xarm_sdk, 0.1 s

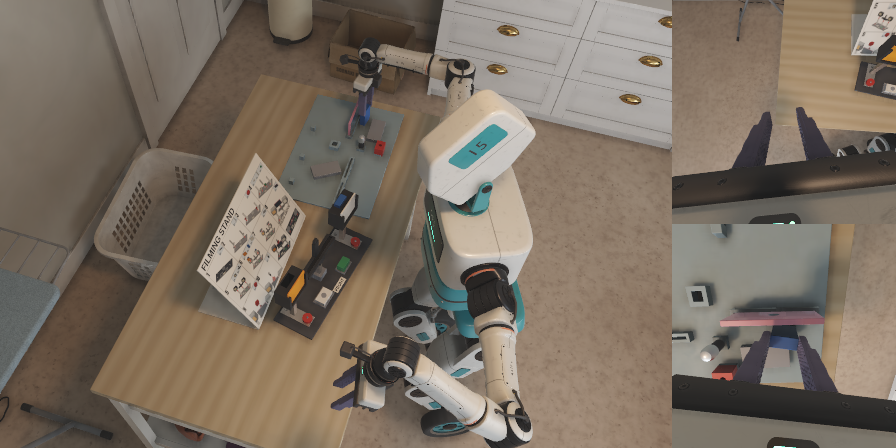R 218 -696 81, 0 0 -100, -54 -84 0, 42. L 429 428 381, 43 -8 -90, -20 -98 -1, 39. Base. Camera 507 923 1780, -7 -56 -83, -100 10 2
right.set_servo_cartesian([217.5, -696.2, 81.1, 179.8, -0.1, -32.5])
right.set_gripper_position(278)
left.set_servo_cartesian([429.4, 427.9, 380.6, -179.6, -25.7, -11.9])
left.set_gripper_position(256)
base.move(0.0, 0.0, 0.0)

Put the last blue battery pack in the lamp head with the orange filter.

right.set_servo_cartesian([217.8, -694.0, 109.1, 179.8, -0.1, -33.0])
right.set_gripper_position(212)
left.set_servo_cartesian([429.3, 427.8, 380.5, -179.6, -25.7, -11.8])
base.move(-0.2, 0.0, 0.0)
